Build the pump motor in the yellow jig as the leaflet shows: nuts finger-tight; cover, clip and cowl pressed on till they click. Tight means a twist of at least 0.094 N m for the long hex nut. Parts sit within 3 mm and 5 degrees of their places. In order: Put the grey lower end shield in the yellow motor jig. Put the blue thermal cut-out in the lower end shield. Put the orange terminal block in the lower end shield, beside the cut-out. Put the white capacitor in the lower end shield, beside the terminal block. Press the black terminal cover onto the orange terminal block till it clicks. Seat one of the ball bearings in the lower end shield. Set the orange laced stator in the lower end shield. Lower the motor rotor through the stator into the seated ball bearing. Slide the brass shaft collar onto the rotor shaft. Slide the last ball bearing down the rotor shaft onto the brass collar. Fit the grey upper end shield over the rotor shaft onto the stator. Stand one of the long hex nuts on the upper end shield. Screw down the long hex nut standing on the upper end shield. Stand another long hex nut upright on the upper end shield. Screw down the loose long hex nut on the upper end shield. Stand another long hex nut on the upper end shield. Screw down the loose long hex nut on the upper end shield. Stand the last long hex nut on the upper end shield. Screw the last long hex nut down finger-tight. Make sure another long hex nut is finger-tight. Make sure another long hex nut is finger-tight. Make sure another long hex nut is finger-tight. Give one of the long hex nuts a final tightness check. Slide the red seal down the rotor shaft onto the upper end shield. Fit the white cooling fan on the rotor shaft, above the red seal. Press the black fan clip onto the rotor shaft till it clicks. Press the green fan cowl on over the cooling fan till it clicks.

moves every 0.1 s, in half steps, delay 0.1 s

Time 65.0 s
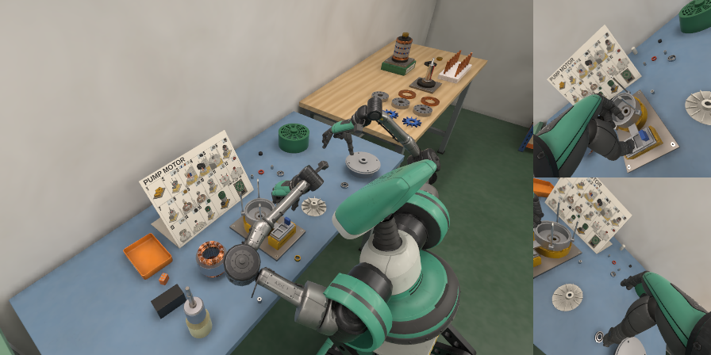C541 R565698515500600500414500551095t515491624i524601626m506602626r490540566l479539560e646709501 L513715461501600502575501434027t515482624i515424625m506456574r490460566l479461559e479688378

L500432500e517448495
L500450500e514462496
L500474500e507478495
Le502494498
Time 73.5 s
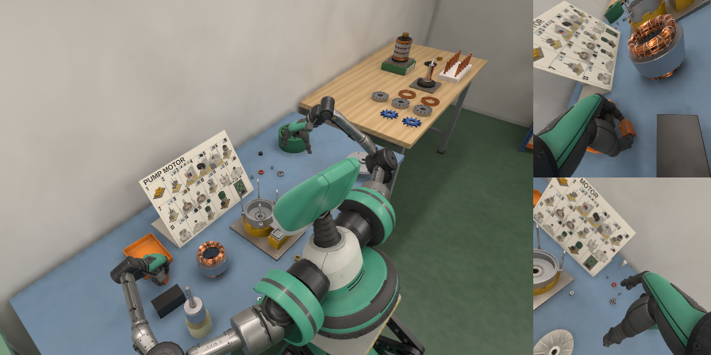C541 R525698519500600500414500552095t515491624i524601626m506602626r490540566l479539560e607708504 L403756414499600500472500404015t515474624i515433625m507456573r490460566l479461559e438705322

Li502514496m500500497r500500497
Lt501486496m500500497r500500497l501499497
Lm500500497r500500497
Lt501486497m500500497r500500497l500500498
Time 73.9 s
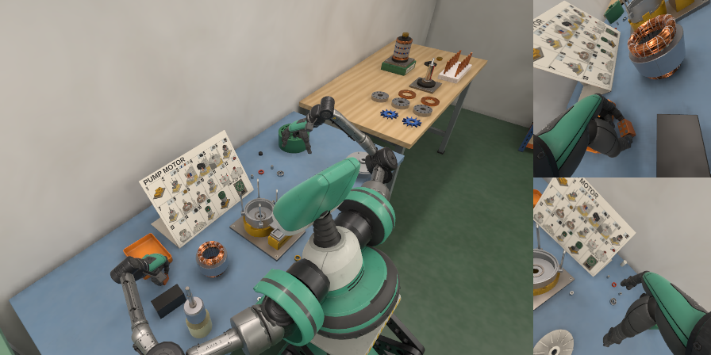C541 R525698519500600500414500552095t515491624i524601626m506602626r490540566l479539560e606708504 L403757414499600500472500404013t515473624i515433625m507456569r490460562l479460555e438705322

Lm500500497r500500497l500500498
hold
L500496500m500500497r500499498l500499498
L500480500
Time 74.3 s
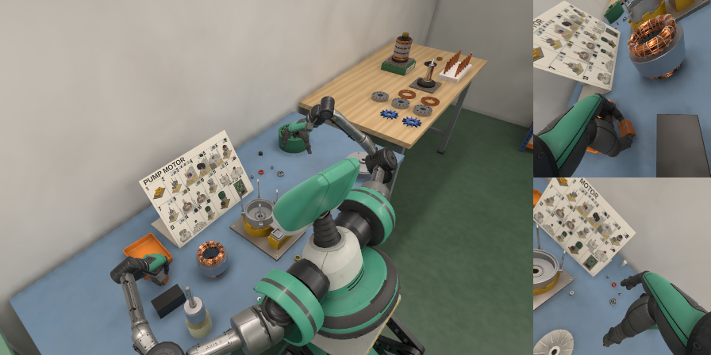C541 R525698519500600500414500552095t515491624i524601626m506602626r490540566l479539560e606708504 L403757414499600500472500404013t515473624i515434625m507456566r490460558l479460553e438705322

L500462500
L500438500m500499498r499499499l500499499
L500422500
L500414500
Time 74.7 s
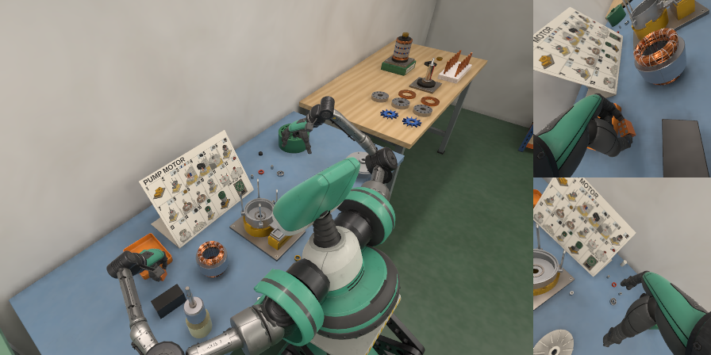C541 R525698519500600500414500552095t515491624i524601626m506602626r490540566l479539560e606708504 L403747414499600500472500404014t515473624i515434625m507456563r490459557l479459552e438704322

L500420500r500499499e496476511
L500436500e497478509
L500454500
L502478500
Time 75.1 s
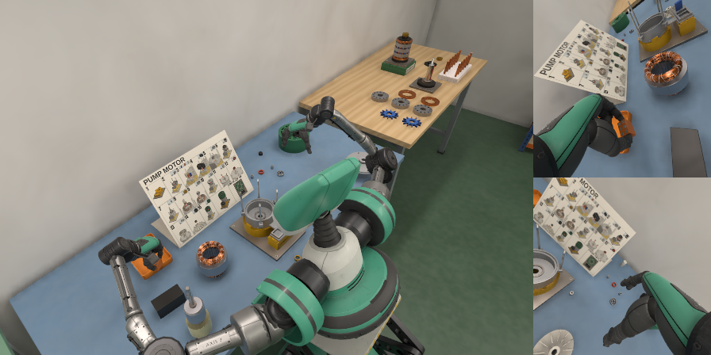C541 R525698519500600500414500552095t515491624i524601626m506602626r490540566l479539560e607708504 L403733414499600500472500404014t515473624i515434625m507455563r490458556l478459551e438700323

hold
L500498500
hold
hold
B492497500
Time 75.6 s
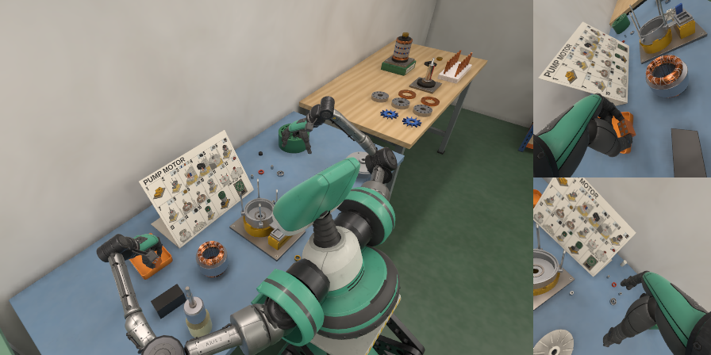C541 R525698519500600500414500552095t515491624i524601626m506602626r490540566l479539560e606709504 L403731414499600500472500404014t515473624i515434625m507455563r490458556l478459551e438699323

B478492500
B463486500
B453482499
B448479499
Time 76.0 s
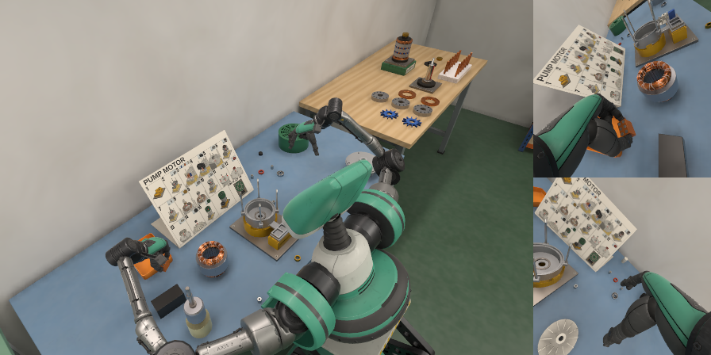C541 R535698515501600500414500552095t515491624i524601626m506602626r490540566l479539560e614709502 L413731410500600500472500404014t515473624i515434625m507455563r490458556l478459551e445699321

B448480499
B454482500
B466487500
B481492500
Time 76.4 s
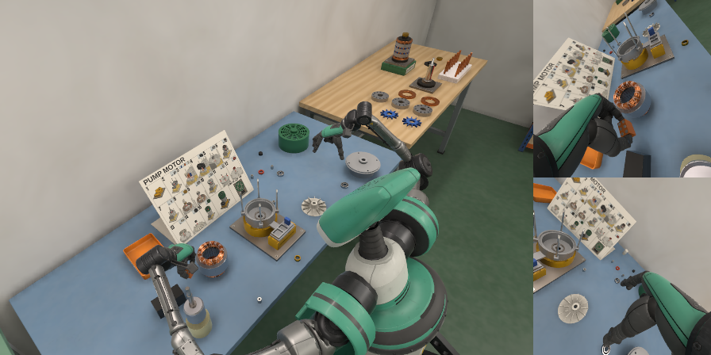C541 R556698507500600501415500552095t515491624i524601626m506602626r490540566l479539560e635709494 L434730403499600500472500404014t515473624i515434625m507455563r490458556l478459551e466699313

hold
hold
hold
hold
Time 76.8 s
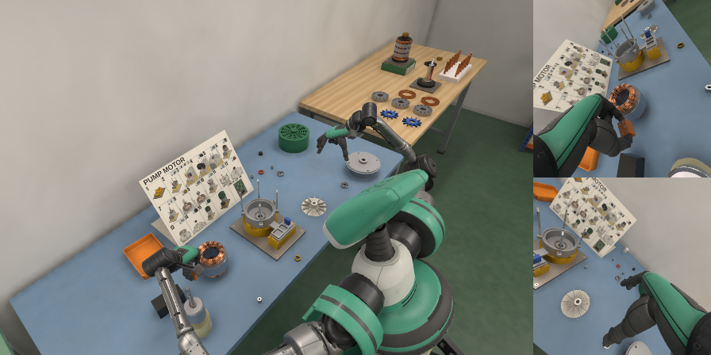C541 R558698507500600500415500552095t515491624i524601626m506602626r490540566l479539560e640709492 L436731402500600500472500404014t515473624i515434625m507455563r490458556l478459551e471699312

hold
hold
hold
hold
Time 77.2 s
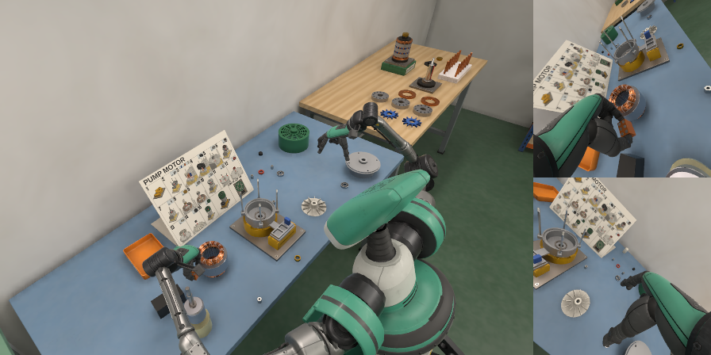C541 R559698507500600500415500552095t515491624i524601626m506602626r490540566l479539560e640708492 L437731402499600500472500404014t515473624i515434625m507455563r490458556l478459551e471699312

hold
hold
L511486506500496500500
L521472517500490500500
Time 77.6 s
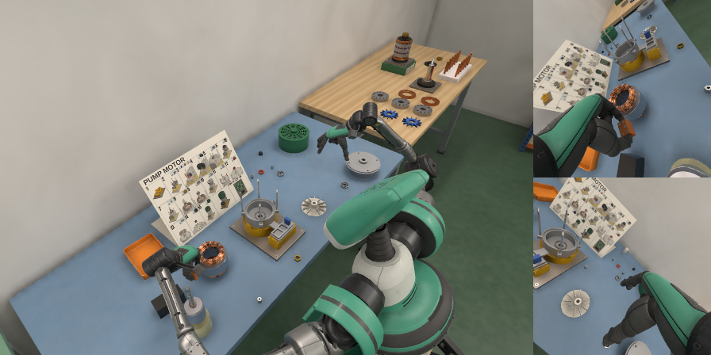C541 R559698507500600500415500552095t515491624i524601626m506602626r490540566l479539560e640709492 L437731402499600500472500404014t515473624i515434625m507455563r490458556l478459551e471699312

L542464532500480500500
L562466547500472500500
L578468556500466500500
L583468562500464500500
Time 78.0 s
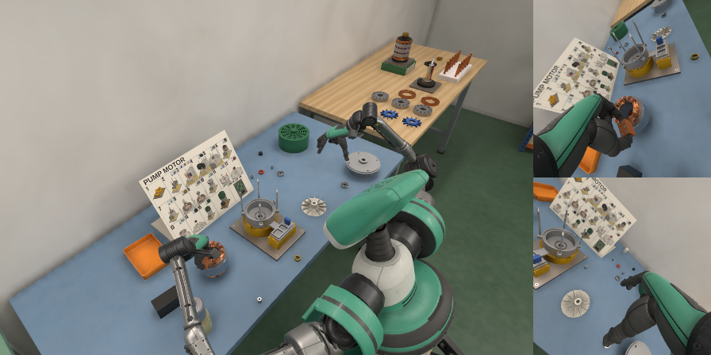C541 R559698507500600500415500552095t515491624i524601626m506602626r490540566l479539560e640709492 L446724410500600500487500401014t515473624i515434625m507455563r490458556l478459551e471698312

L585468563500462500500e498472523
L586468565502462500500e495460533
L586468565502462500500e491460546
L585472563500462500500e491458558
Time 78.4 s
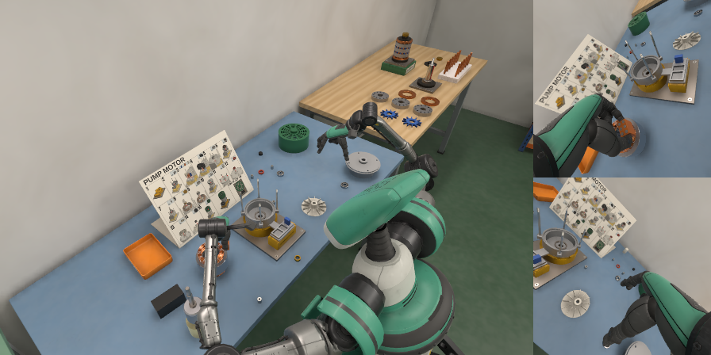C541 R559698507500600500415500552095t515491624i524601626m506602626r490540566l479539560e640708492 L464718423499600500514500401014t515473624i515434625m507455563r490458556l478459551e470692316

L585470563500462500500e495450568
L585470563500462500500e501442579
L585470563500460498500e508438588
L583468564502460500500e519434594
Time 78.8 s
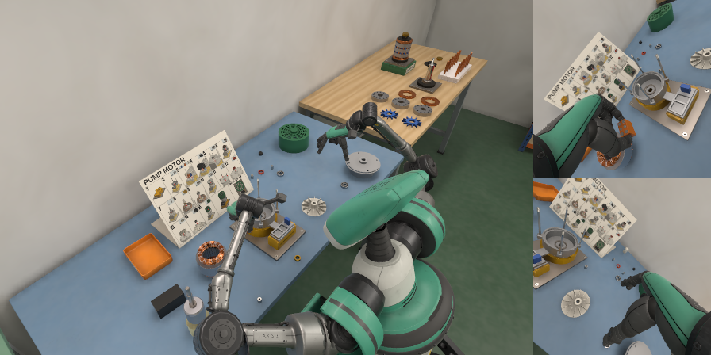C541 R559698507500600500415500552095t515491624i524601626m506602626r490540566l479539560e640709492 L481712435499600499539500408014t515473624i515434625m507455563r490458556l478459551e469682330

L585470563502462500500e530434598
L585474563500462500500
L585484563500462500500
L581504560500464500500
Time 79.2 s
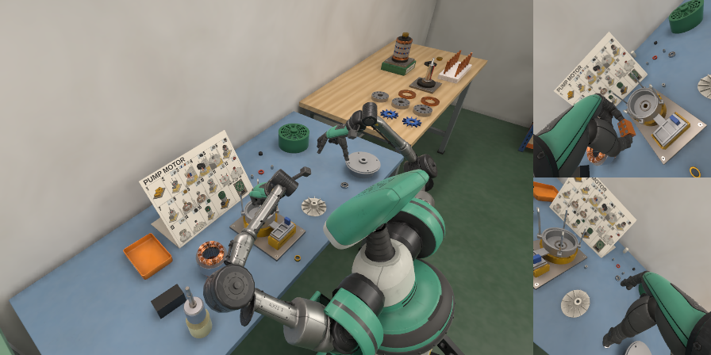C541 R559698507500600501415500552095t515491624i524601626m506602626r490540566l479539560e640709492 L498706449500600500563500422014t515473624i515434625m507455563r490458556l478459551e475669350

L558542543502474500500e536482575
L532580523502484500500e516504548
L513596506e496520527
L504590499e488526516
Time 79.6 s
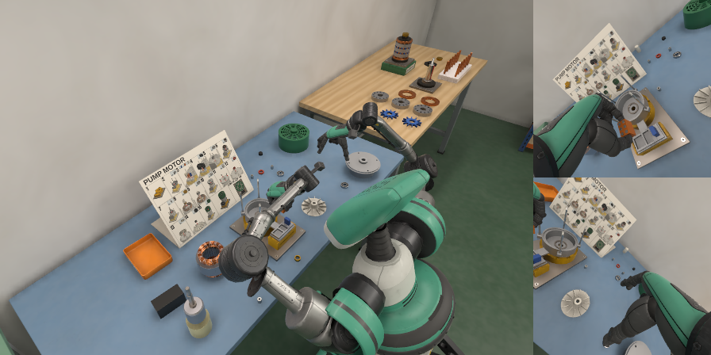C541 R559698507500600500415500552095t515491624i524601626m506602626r490540566l479539560e640709492 L509717456500600500575500434014t515473624i515434625m507455563r490458556l478459551e482665366

L502568500
L500546500
L500522500
hold
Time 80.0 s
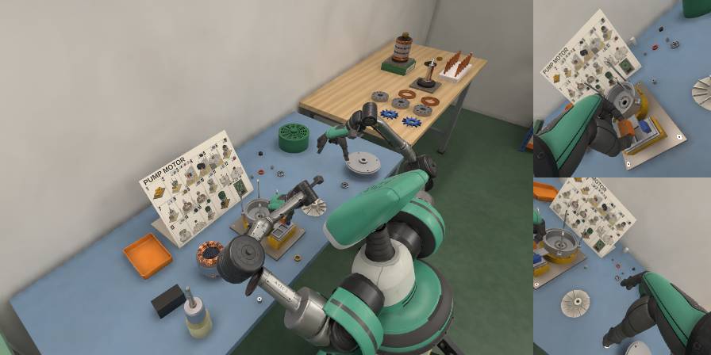C541 R559698507500600500415500552095t515491624i524601626m506602626r490540566l479539560e640709492 L509730457500600500575500434014t515473624i515434625m507455563r490458556l478459551e480669369

hold
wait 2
L500502498500500498500
L500506498502498498500
L500508498504498497500
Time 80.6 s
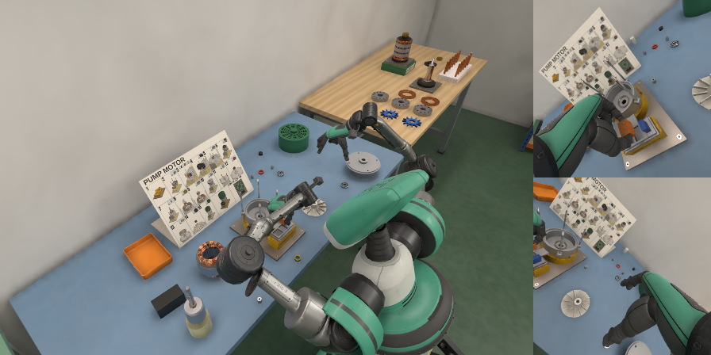C541 R559698507500600500415500552095t515491624i524601626m506602626r490540566l479539560e640709492 L509731456501600500575500434014t515473624i515434625m507455563r490458556l478459551e480670369

L500510498
L500510500
L500510500
L500510500
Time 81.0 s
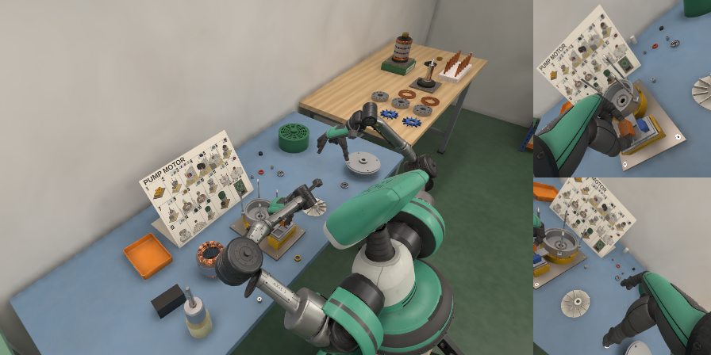C541 R559698507500600500415500552095t515491624i524601626m506602626r490540566l479539560e640709492 L509733457501600502575500434014t515473624i515434625m507455563r490458556l478459551e479671369

L500510498
L500510500
L500510500
L502510500
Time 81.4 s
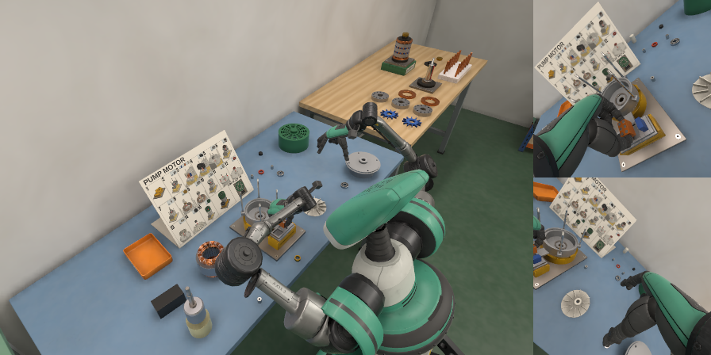C541 R559698507500600500415500552095t515491624i524601626m506602626r490540566l479539560e640709492 L509735457501600502576500434014t515473624i515434625m507455563r490458556l478459551e479672369

L502510498
L502510500
L500510500
L500510500
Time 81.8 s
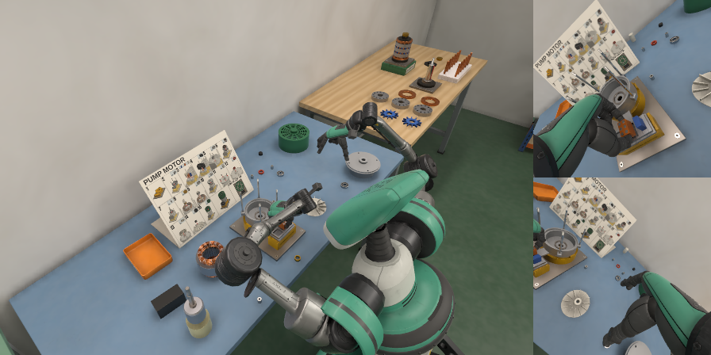C541 R559698507500600500415500552095t515491624i524601626m506602626r490540566l479539560e640709492 L509737456501600502576500434014t515473624i515434625m507455563r490458556l478459551e478673370

L500510498
L500510500e500498500
L500510500e500498500
L500510500e500500502
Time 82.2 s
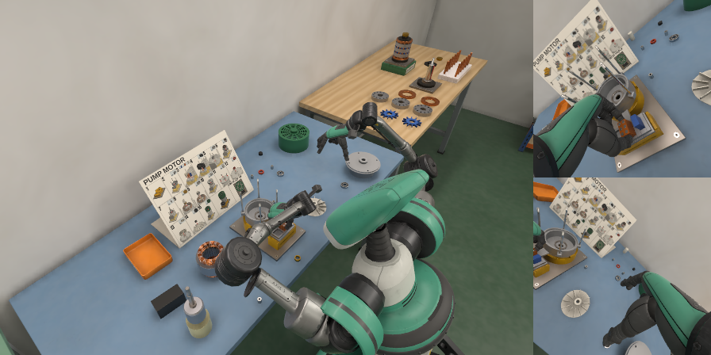C541 R559698507500600500415500552095t515491624i524601626m506602626r490540566l479539560e640709492 L509740457502600502575500434014t515473624i515434625m507455563r490458556l478459551e478673371

L500510498
L500510500
L500510498
L500498498
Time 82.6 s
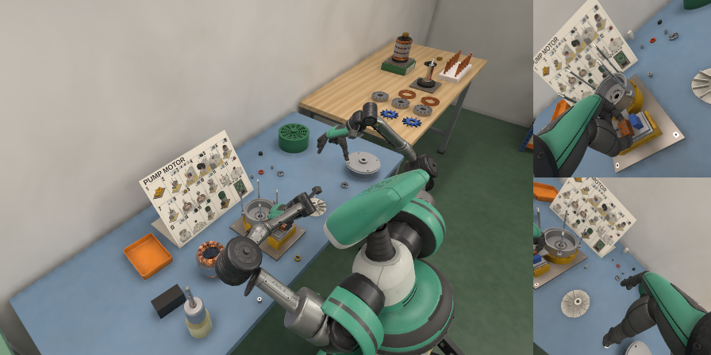C541 R559698507500600500415500552095t515491624i524601626m506602626r490540566l479539560e640708492 L509741457501600502576500434014t515473624i515434625m507455563r490458556l478459551e478674371

hold
hold
hold
hold
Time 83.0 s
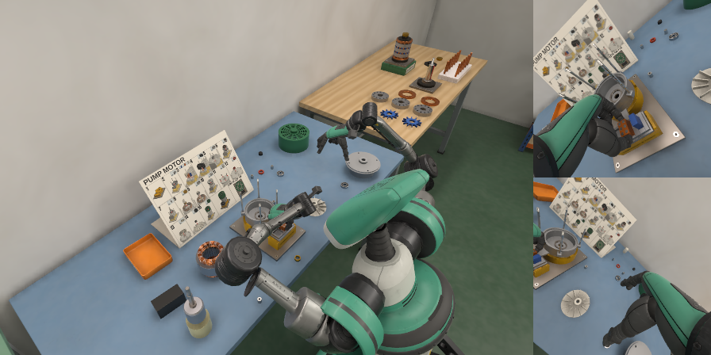C541 R559698507500600500415500552095t515491624i524601626m506602626r490540566l479539560e640708492 L509741457501600502575500434014t515473624i515434625m507455563r490458556l478459551e478674371

hold
Lt500489497i502510498r500499499
L500498500t500496499i501503499r500499500
L500496500t500501500i500499500r500501500
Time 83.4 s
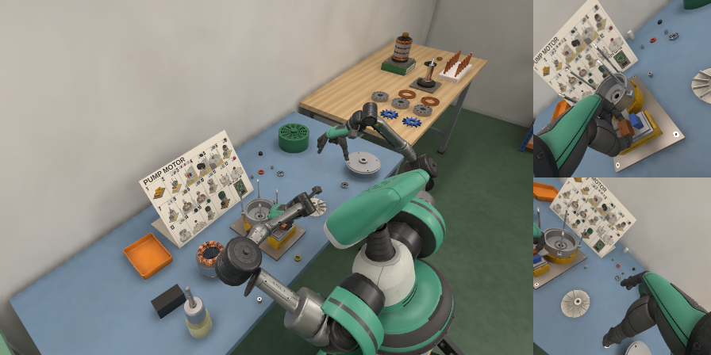C541 R559698507500600500415500552095t515491624i524601626m506602626r490540566l479539560e640708492 L509741456501600502576500434014t515473624i515433625m507455563r490458556l478459551e478674371

Lt500501500r500501500
L500496500t500502500i499499500
L500494498t500502500i500498500
L500490498t500505500i500495500m500500502r500500502l500501501
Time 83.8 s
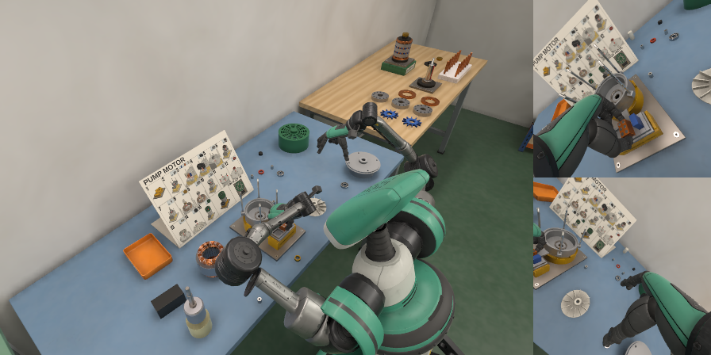C541 R559698507500600500415500552095t515491624i524601626m506602626r490540566l479539560e640708492 L509740457501600502576500434017t515476624i515431625m507455563r490458556l478459551e478673371

L500486500i500496500m500501506r500501504l501502503
L500482500t500503500m500502507l500502505
L502480500m500501507r500501506
L502486500m499500506
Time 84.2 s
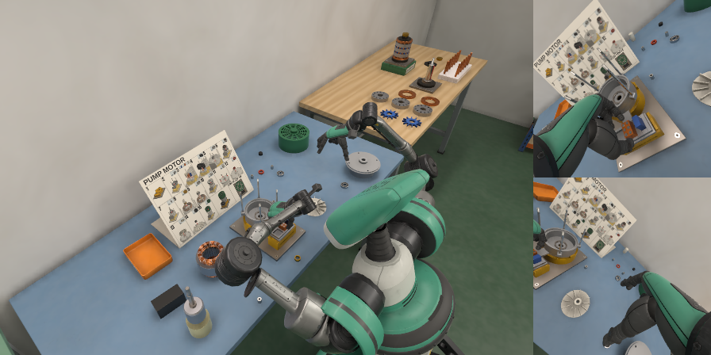C541 R559698507500600500415500552095t515491624i524601626m506602626r490540566l479539560e640708492 L509738456501600502576500435023t515480624i515427625m507457569r490459560l478461555e478673370

Lr500500504l501500502
Lr500500502
L500500500m500500501r500500502l501500502
Ll500500502
hold
L500488500
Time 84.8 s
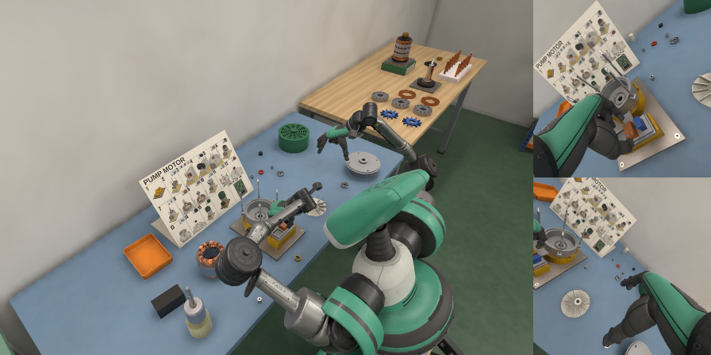C541 R559698507500600500415500552095t515491624i524601626m506602626r490540566l479539560e640708492 L509736456501600502576500434023t515480624i515427625m506457574r490460566l479461559e479672370

L500468500
L498440498e505478483
L495416495e508470476
L484406478500502500500e501472457
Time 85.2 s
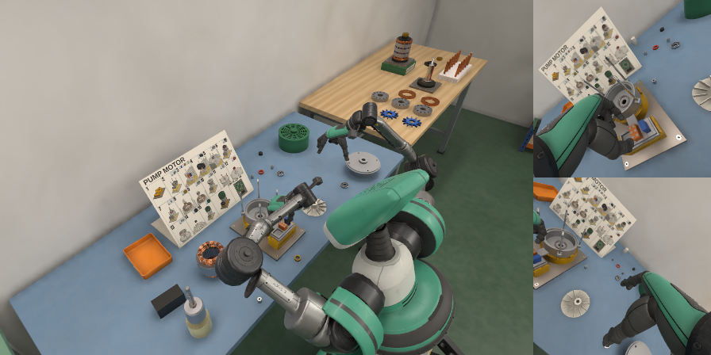C541 R559698507500600500415500552095t515491624i524601626m506602626r490540566l479539560e640708492 L509728456501600502576500434023t515480624i515427625m506457574r490460566l479461559e479670369

L464416451498506500500e485486430
L444438428498508500500e472502405
L433456414498508500500e470514391
L431466410500508500500e474526387
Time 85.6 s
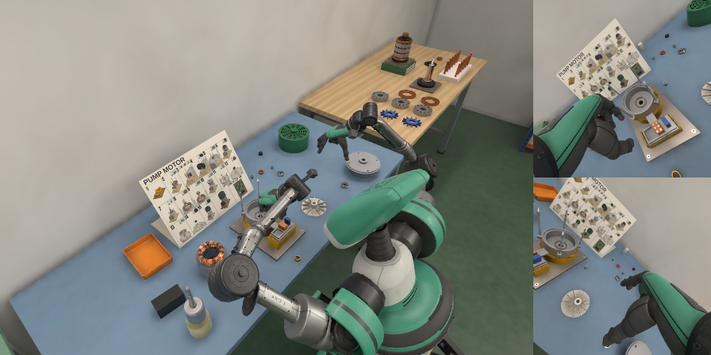C541 R559698507500600500415500552095t515491624i524601626m506602626r490540566l479539560e640708492 L501713446501600502573500432023t515480624i515427625m506457574r490460566l479461559e477667355

L431470410498508500500e482530387
L431470410498508500500
L430470408498508500500
L430470408498508500500
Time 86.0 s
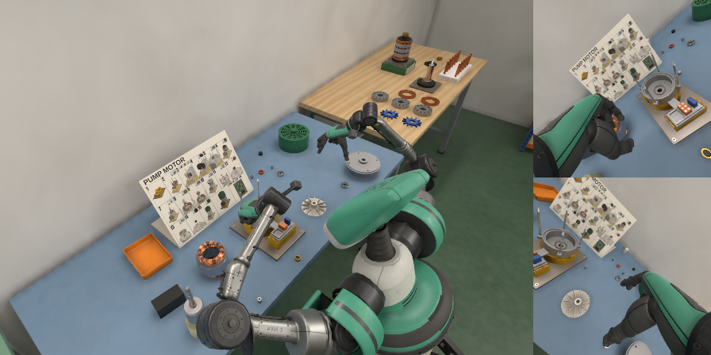C541 R559698507500600500415500552095t515491624i524601626m506602626r490540566l479539560e640708492 L486706427501600501569500427023t515480624i515427625m506457574r490460566l479461559e473673332

L431470410498508500500
L433472414498508500500e516542422
L436472419498508500500e519536432
L446478432498506500500
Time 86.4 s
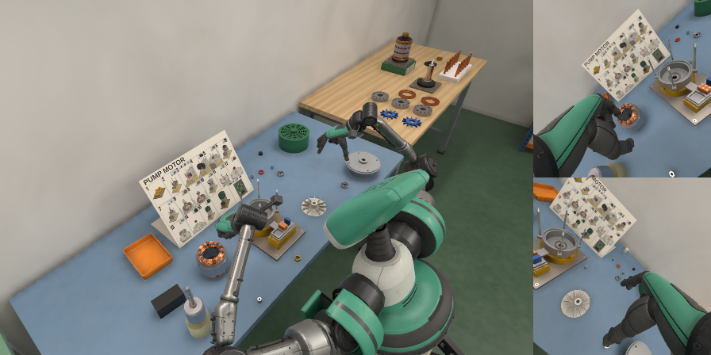C541 R559698507500600500415500552095t515491624i524601626m506602626r490540566l479539560e640708492 L472701409501600501564500423023t515480624i515427625m506457574r490460566l479461559e474683313

L461484450498504502500
L477492469
hold
hold
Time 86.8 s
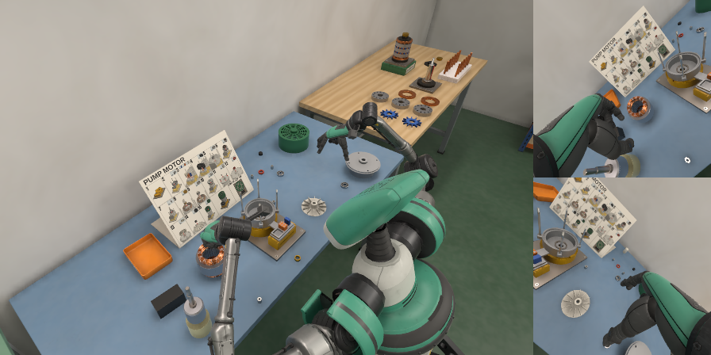C541 R559698507500600500415500552095t515491624i524601626m506602626r490540566l479539560e640708492 L465698399500600500562500422023t515480624i515427625m506457574r490460566l479461559e477689305

hold
hold
hold
B503501500
B508504500
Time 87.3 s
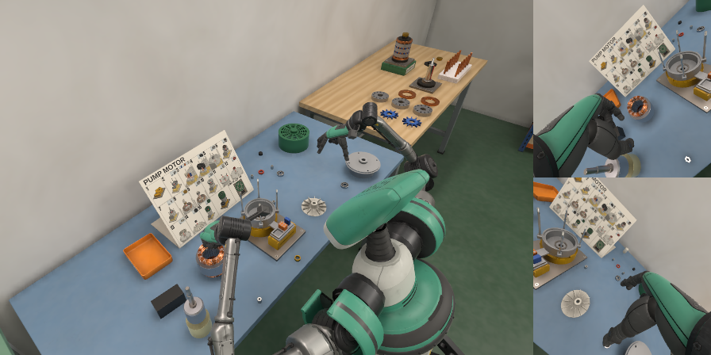C541 R559698507500600500415500552095t515491624i524601626m506602626r490540566l479539560e640708492 L465698399500600500562500422023t515480624i515427625m506457574r490460566l479461559e477689305

L498500500 B514507500
B520510500
B526512501
B531514501
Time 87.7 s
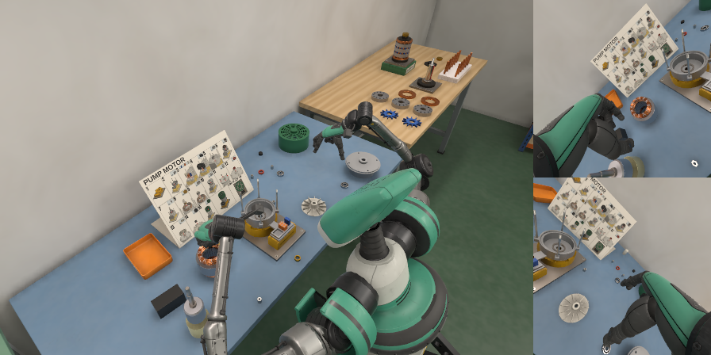C541 R554698508500600500415500552095t515491624i524601626m506602626r490540566l479539560e635708494 L460698401500600500563500422023t515480624i515427625m506457574r490460566l479461559e471689306

B534516501
B537518500
B540519500
B541519501
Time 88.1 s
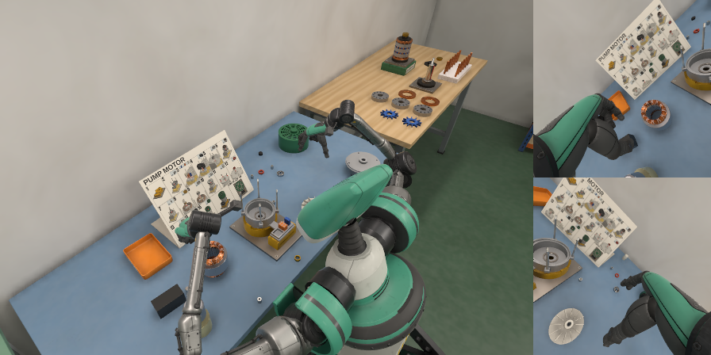C541 R539698512500600500414500552095t515491624i524601626m506602626r490540566l479539560e620708498 L445698405500600500563500422023t515480624i515427625m506457574r490460566l479461559e457689310

B542519501
B541519501
B540519500
B537518501
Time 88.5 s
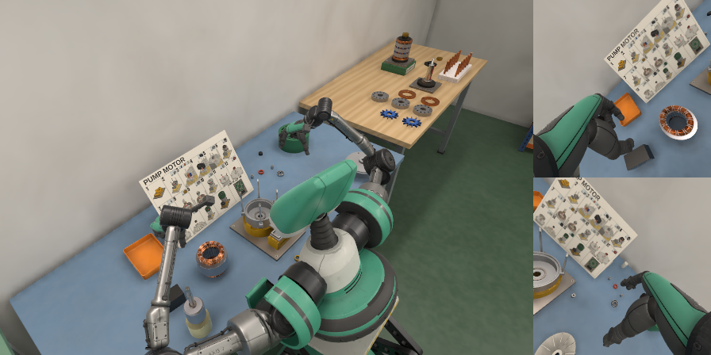C541 R520698518500600500414500552095t515491624i524601626m506602626r490540566l479539560e602708503 L427698410500600500563500422023t515480624i515427625m506457574r490460566l479461559e439689315

B534516501
B530514501
B525512500
B520509500
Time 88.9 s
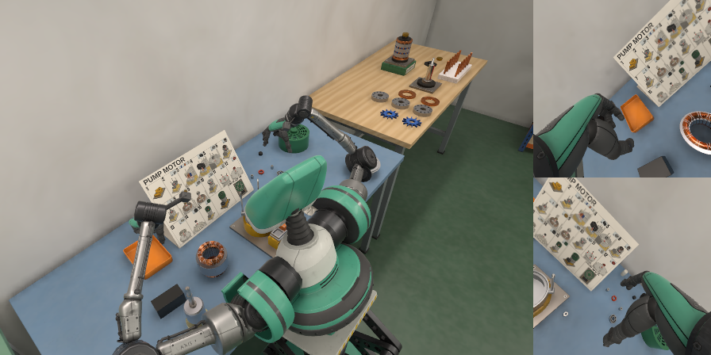C541 R505698522500600500414500551095t515491624i524601626m506602626r490540566l479539560e586708508 L411698414500600500563500422023t515480624i515427625m506457574r490460566l479461559e424689319

B514506500
B508504500
hold
hold
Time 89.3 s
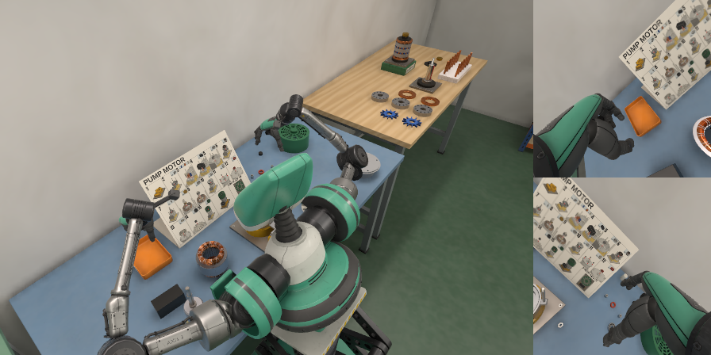C541 R498698524500600500414500551095t515491624i524601626m506602626r490540566l479539560e580708510 L405698416500600500563500422023t515480624i515427625m506457574r490460566l479461559e418689321

hold
hold
hold
hold
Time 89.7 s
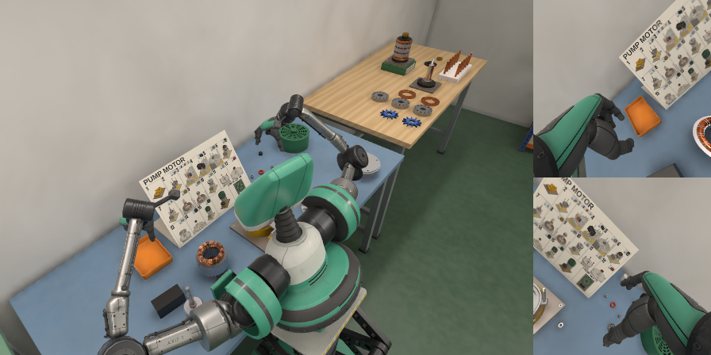C541 R498698524500600500414500551095t515491624i524601626m506602626r490540566l479539560e580708510 L405698416500600500563500422023t515480624i515427625m506457574r490460566l479461559e417689321

hold
R490510512498502502500t500503500m500498499
R478522526494506503500t500509500i500495499m500492499
R461536545491510506500t500512500i500492499m500488500
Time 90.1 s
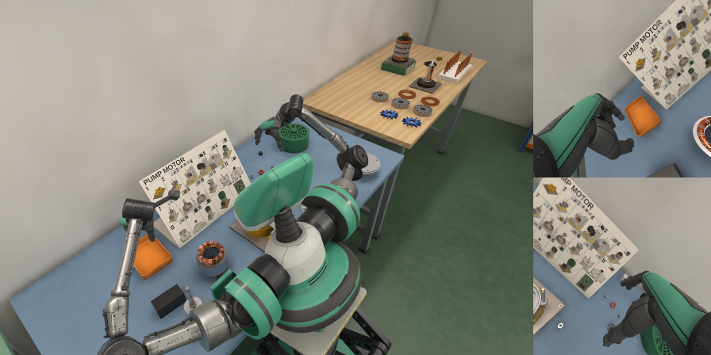C541 R498698524500600500414500552094t515492624i524601626m506601625r490540566l479539560e580709510 L405698416500600500563500422023t515480624i515427625m506457574r490460566l479461559e417689321

R450544557489514508500t500511500i500491499m500487500
R444552566489516510500t499512500i500491500m500488501
R440556570489516510500t499513500i500488500m500488500
R439558573489516510500t500512500i500488500m500489500
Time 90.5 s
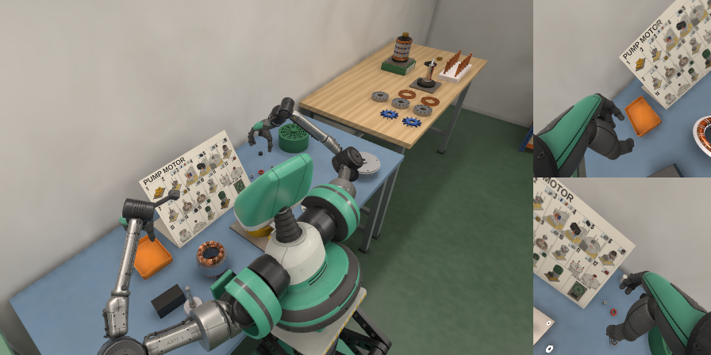C541 R488707535495600492419500559067t515506624i524590625m506587625r490540566l479539560e575713511 L405698416500600500563500422023t515480624i515427625m506457574r490460566l479461559e417689321

R437558573488516512500t500503500i500489500m500495500
R437558573490518512500t500502500i500495500m500496500
R437558573490518512500t500498500i500499500m501500500
R439558571490518514500t501508499i500497499m500495499r500500499l500500499
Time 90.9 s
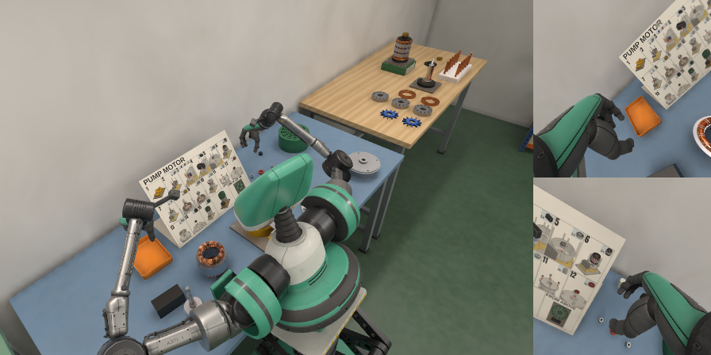C541 R475719549487598484426501568047t515515625i524577626m506577625r490540566l479539560e565718513 L405698416500600500563500422023t515480624i515427625m506457574r490460566l479461559e417689321

R439556571490518514500t500501500i500499500m500499500r500500501
R439558573492518513500t500505500i500497500m500497500r499500500
R439556573492518513500t500499500i500500501m500501500r500500501
R444554566494516513500m500501500l500500501
